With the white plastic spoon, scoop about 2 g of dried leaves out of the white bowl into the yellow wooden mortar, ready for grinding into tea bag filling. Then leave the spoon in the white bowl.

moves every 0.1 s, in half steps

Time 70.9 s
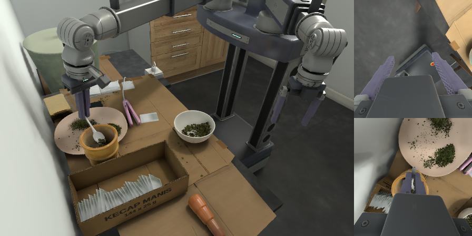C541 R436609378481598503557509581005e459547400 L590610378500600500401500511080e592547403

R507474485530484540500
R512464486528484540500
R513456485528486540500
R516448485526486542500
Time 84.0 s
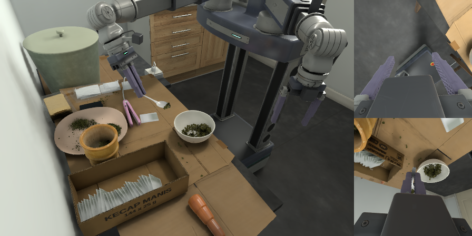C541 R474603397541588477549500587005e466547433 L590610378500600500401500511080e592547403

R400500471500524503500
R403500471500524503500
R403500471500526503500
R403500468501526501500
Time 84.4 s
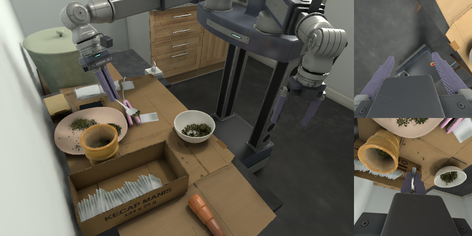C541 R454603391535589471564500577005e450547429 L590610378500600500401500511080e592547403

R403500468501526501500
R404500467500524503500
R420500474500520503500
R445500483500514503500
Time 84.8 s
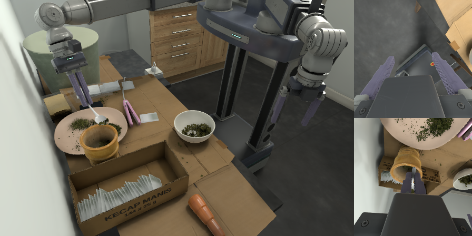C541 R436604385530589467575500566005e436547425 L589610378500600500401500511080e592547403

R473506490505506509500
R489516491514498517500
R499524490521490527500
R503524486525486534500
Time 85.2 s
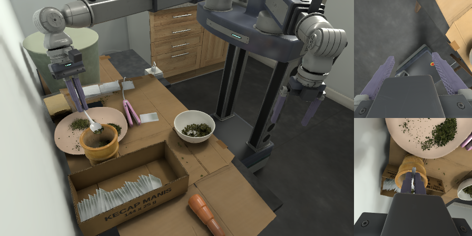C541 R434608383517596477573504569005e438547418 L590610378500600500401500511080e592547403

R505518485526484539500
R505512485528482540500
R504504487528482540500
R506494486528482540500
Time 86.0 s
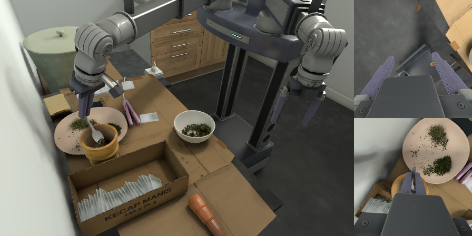C541 R437606376466593512551507586005e470547391 L590610378500600500401500511080e592547403

R514450486526486542500
R519442485525486543500
R523434483525484543500
R524428485525484543500
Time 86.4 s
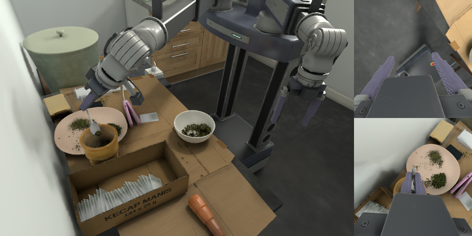C541 R441593372436573523538504592005e488547382 L590610378500600500401500511080e592547403

R527420485523486544500
R530414485522486546500
R533408485519486546500
R533404488519486546500
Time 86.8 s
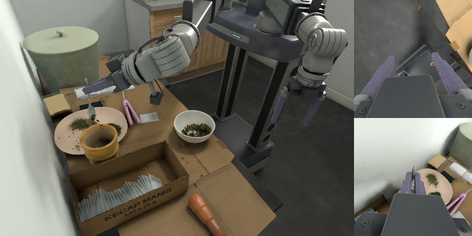C541 R448576369415546524528501596005e506547378 L590610378500600500401500511080e592547403

R526424492513488534500
R513460499507494519500
R500486503
hold
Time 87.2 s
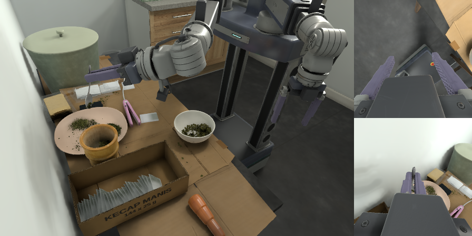C541 R451569368409534523524499597005e513547378 L590610378500600500401500511080e592547404

hold
hold
hold
hold
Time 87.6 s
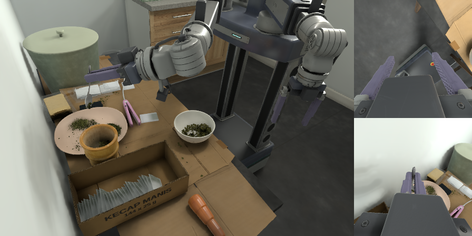C541 R451569368409534523524500597005e513547378 L590610378500600500401500511080e592547404

hold
hold
R519512517497506494500
R540528536493512487500
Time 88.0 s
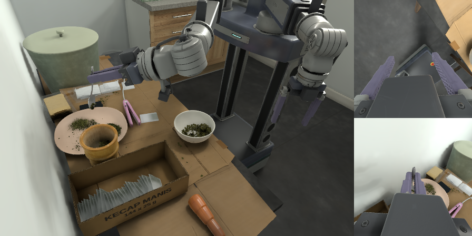C541 R452570369410536524525500597005e514547379 L590610378500600500401500511080e592547404

R567544558486518480500
R585558574482522473500
R596566582481526469500
R597566584482526467500
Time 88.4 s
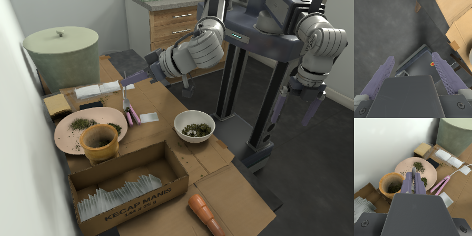C541 R468581382421553531539505592005e522547388 L590610378500600500401500511080e592547404

R597562584481528469500
R597558584481528469500
R600556587481528469500
R600552587482526467500
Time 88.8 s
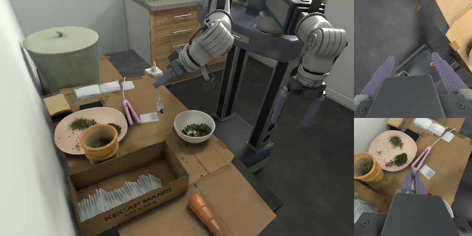C541 R488593399441573536557506582005e529547402 L590610378500600500401500511080e592547404

R603548587482526467500
R600542584482526470500
R585532571484522474500
R563522554489516480500
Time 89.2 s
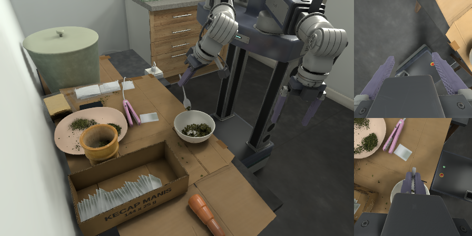C541 R510602417465588534572502569005e535547420 L590610378500600500401500511080e592547403

R532512527495508489500
R510504510
hold
hold
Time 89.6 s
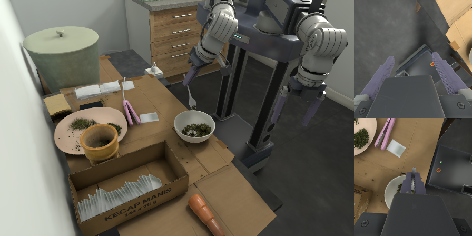C541 R513603419469589533574500568005e536547424 L590610378500600500401500511080e592547403

R499502501 L499502501
R499512501e500514500 L499512501e500514500
R499528501e500530500 L499528501e500530500
R499544501e497540503 L499544501e500540500
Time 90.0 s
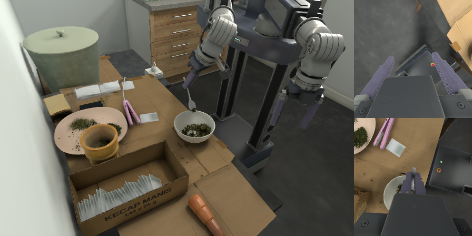C541 R513607419469589533574500568005e536550424 L590614378500600500401500511080e592550403

R499558501e494548506 L499556501e500548500
R499558501e494548506 L499558501e500548500
R499558501e496546504 L499558501e500546500
R499554501e499546501 L499558501e500546500
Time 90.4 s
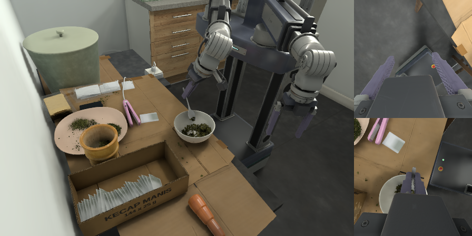C541 R513617419470590532573500568005e535560424 L590623378500600500401500511080e592560403

R499554501e499546501 L500558503e500546500
R499548501e501546499 L500550503e500546500
R499534501e504540496 L499538501e501540499
hold
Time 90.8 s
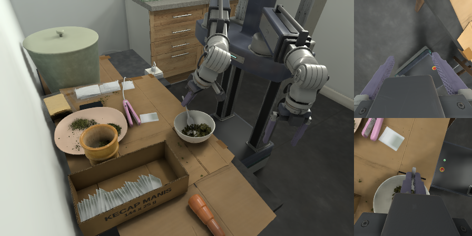C541 R513626419469589533574500568005e535570424 L590633378500600500401500511080e592570404

hold
hold
hold
hold
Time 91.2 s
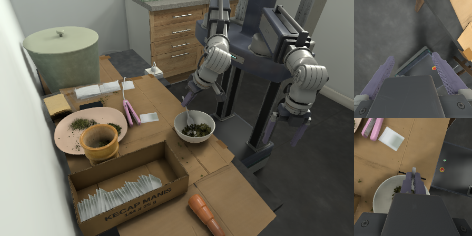C541 R513626419469589533574500568005e536570424 L590633378500600500401500511080e592570403

R499504501496500496500
R499508501493500493500
R500510503492500491500
R500508500490500493500
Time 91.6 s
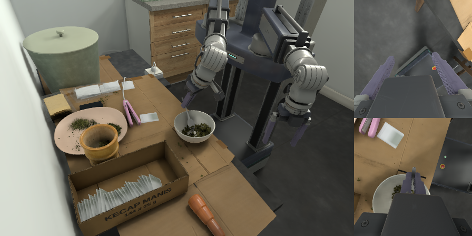C541 R513628419473592529574500568005e534570426 L590633378500600500401500511080e592570403

R501508499490500493500
R501506499493500493500
R501506499493500493500
R501504499494500494500
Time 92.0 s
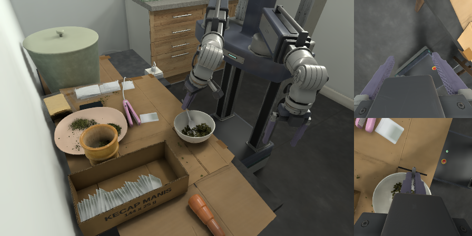C541 R513630419478594524574500568005e532570428 L590633378500600500401500511080e592570403

R501504499493500496500
R503504497493500496500
R503504497494500494500
R503502497494500494500
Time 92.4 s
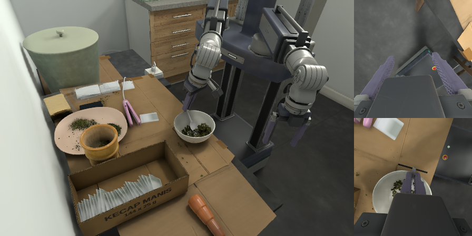C541 R514630418480596521574500568005e531570430 L590633378500600500401500511080e592570403

R503502497496500496500
R503502497496500496500
R504502496496500496500
R504502496496500496500
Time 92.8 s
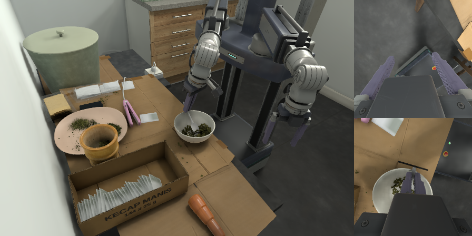C541 R515631417484597518574500568005e530570431 L590633378500600500401500511080e592570403

R503502497496500496500
R501502496494500497500
R503502494494500497500
R504502496496500496500
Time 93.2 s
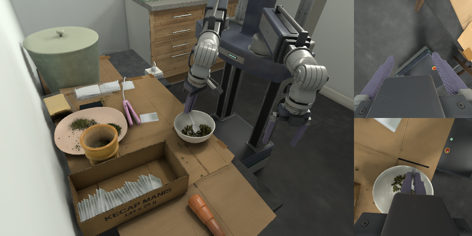C541 R516632416486598514574501568005e529570432 L590633378500600500401500511080e592570403

R503502497494500494500
R500502497493500493500
R500502497493500493500
R501502499493500493500
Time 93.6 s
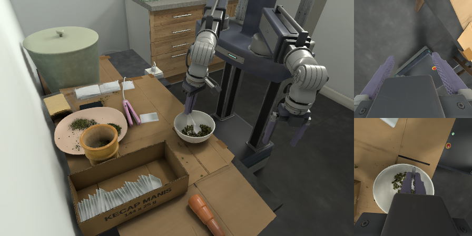C541 R516632415490599510574500568005e527570433 L590633378500600500401500511080e592570403

R501502499490500493500
R500500497490500493500
R500500497490500493500
R500500497492500491500
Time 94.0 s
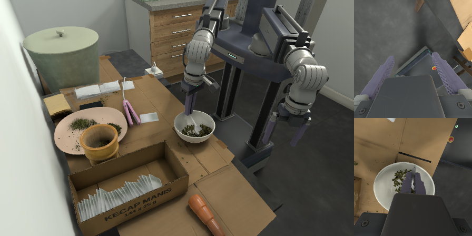C541 R516633414496600503574501568005e525570436 L590633378500600500401500511080e592570403

R501500499492500491500
R500498497493500493500
R501498496492500494500
R501498496492500494500
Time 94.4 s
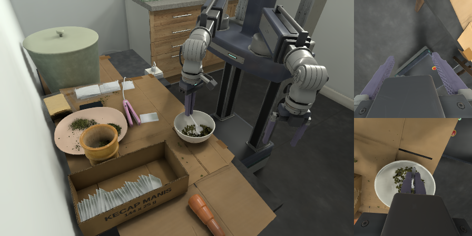C541 R517633413501600498574501568005e523570439 L590633378500600500401500511080e592570403

R500498497492500491500
R500496497492500491500
R501496496492500491500
R501496496490500493500
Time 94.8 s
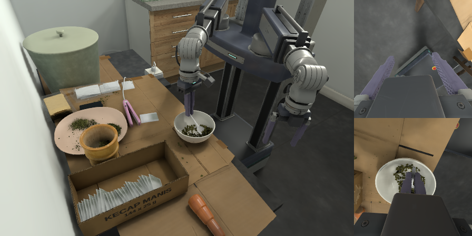C541 R517633413506600493574500568005e520570441 L590633378500600500401500511080e592570403

R499492499485500487500
R494486503478500480500
R491480505474500475500
R490476507474500475500
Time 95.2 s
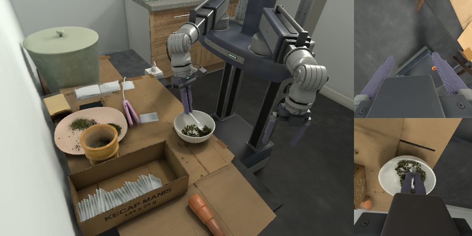C541 R516631412519596479574500567005e514570449 L590633378500600500401500511080e592570403

R489472508474500475500
R489468508475500477500
R491476505483500486500
hold
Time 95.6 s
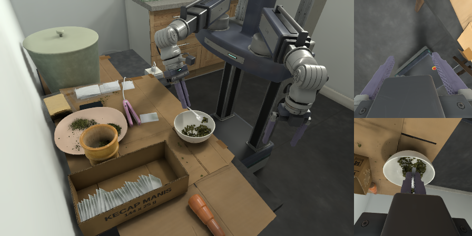C541 R514625414533587464574500567005e506570459 L590633378500600500401500511080e592570403

R499496501499500499500
hold
hold
R499496501 L500494500
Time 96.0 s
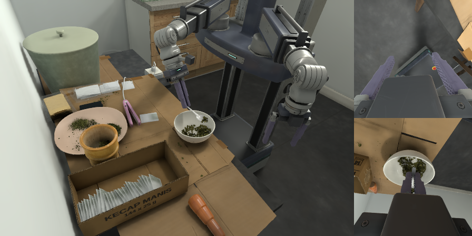C541 R514625414533587464574500567005e505570459 L590633378500600500401500511080e592570403

R500486500e501486499 L500484500e501486499
R500468500e501470499 L500468503e500470500
R499452501e499458501 L500452503e500458500
R499440501e497452506 L499440501e500452500
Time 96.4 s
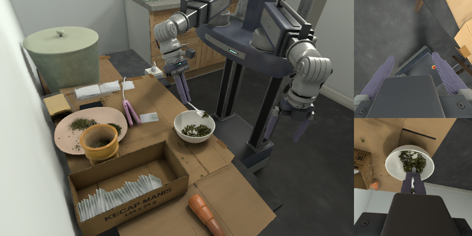C541 R514620414533587464574500567005e505565459 L590628378500600500401500511080e592565404

R499440501e497452506 L499438501e500452497
R500440503e499454504 L499438501e499454499
R500442503e500454503 L499438501e500454497
R500444500e500454500 L500438500e500454497
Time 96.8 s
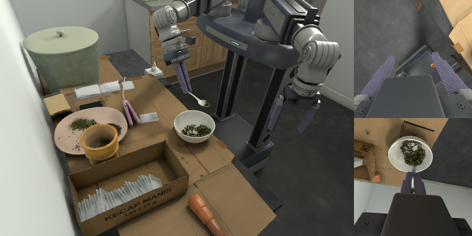C541 R514608414534586463574500567005e505555460 L590616378500600500401500511080e592555404

R500450500e501454496 L500444500e500454497
R500464500e504460493 L499458501e501460499
R499482501 L499478501
hold
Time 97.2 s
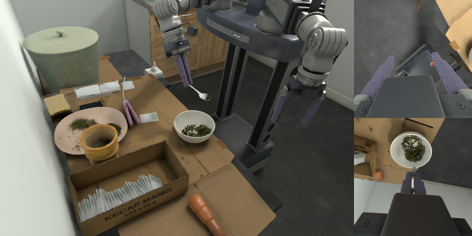C541 R514602414533587464574500567005e505547459 L590610378500600500401500511080e592547403

hold
hold
hold
R490498498
R477498494
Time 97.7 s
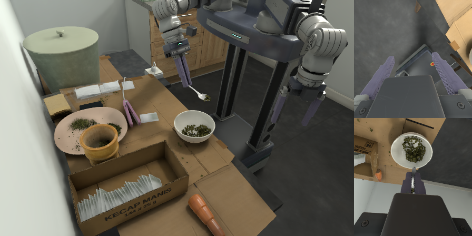C541 R513602413533587464574500567005e505547459 L590610378500600500401500511080e592547403

R456500486
R438500479501500501500
R420500472
R410500467501502501500
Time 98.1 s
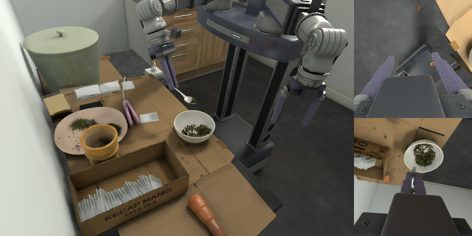C541 R502602409532588464574500567005e495547453 L590610378500600500401500511080e592547403

R407500467
R407500467501502501500
R406500469500502503500
R404500467501502504500
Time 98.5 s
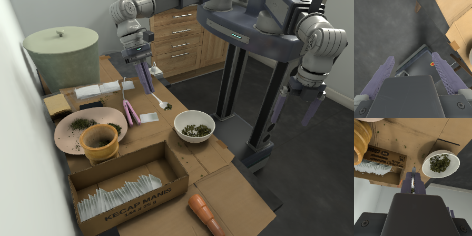C541 R483603402531588465575500566005e478547445 L590610378500600500401500511080e592547403

R407500467
R406500466501502501500
R407500467501502501500
R406500469501502501500
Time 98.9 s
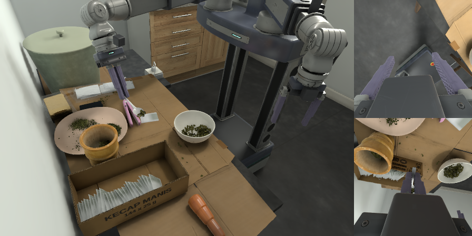C541 R461603394530589465575500566005e461547437 L590610378500600500401500511080e592547403

R409500469501502501500
R407500467
R407500467501502501500
R411500469
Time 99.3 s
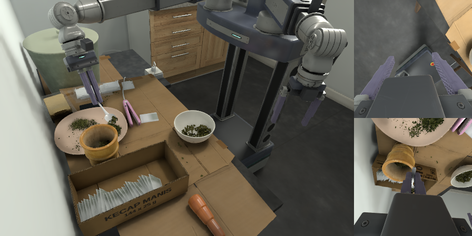C541 R442604387529589466576500565005e443547428 L590610378500600500401500511080e592547403

R431498477
R456500486501500504500
R480510491508496511500
R495520491517492523500
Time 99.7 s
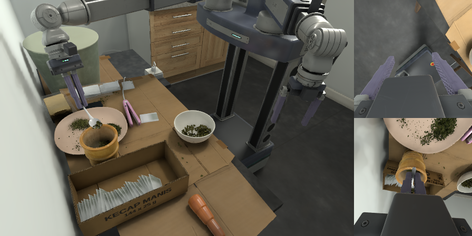C541 R434605384525592470575501566005e435547423 L590610378500600500401500511080e592547403

R502524487523488530500
R503522486526486536500
R505516485526484539500
R506508486528482540500
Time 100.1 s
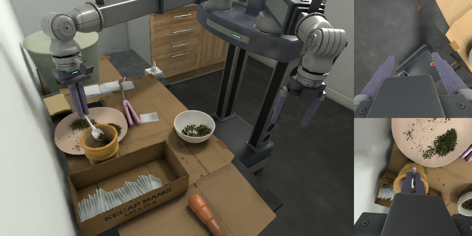C541 R435610381502599489567507574005e446547410 L589610378500600500401500511080e592547403

R506500486529482542500
R506490486529484542500
R507482485529484542500
R509472486528484540500
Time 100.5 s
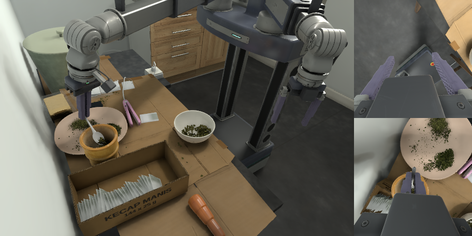C541 R436608377474596507554508583005e463547396 L590610378500600500401500511080e592547403

R510464485528484540500
R513456485528486540500
R517446483529486542500
R520438483526486542500
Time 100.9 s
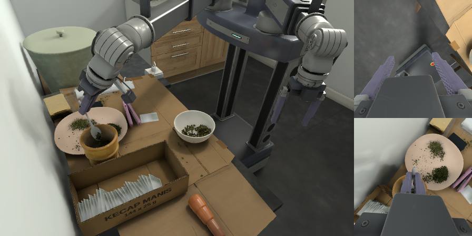C541 R439599373446582521543505590005e480547385 L590610378500600500401500511080e592547403

R523432483525484543500
R524424485523484544500
R529418486522486543500
R531412486520486544500
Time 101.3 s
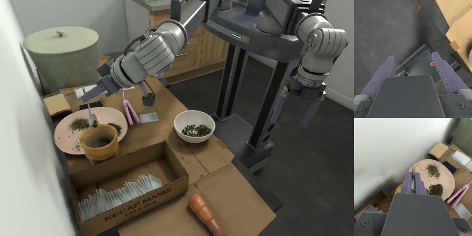C541 R445584370422558525532502595005e499547379 L590610378500600500401500511080e592547403

R533406488519486546500
R531406489518486544500
R520438495511490528500
R507472499
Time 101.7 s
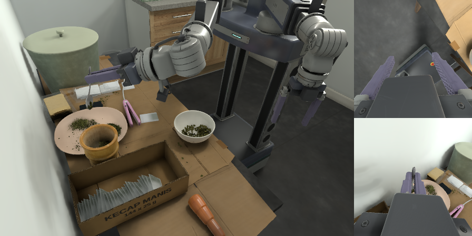C541 R451569368409534523524499597005e513547378 L590610378500600500401500511080e592547403

hold
R499498501
hold
hold
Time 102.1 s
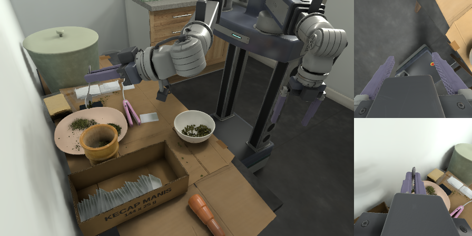C541 R451569368409534523524499597005e513547378 L590610378500600500401500511080e592547403

hold
hold
hold
hold
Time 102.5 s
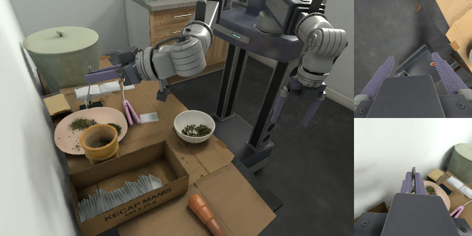C541 R451569368409534523524499597005e513547378 L590610378500600500401500511080e592547403

R520514515500496492500
R543534528499492482500
R570554544498486472500
R588568554496484462500
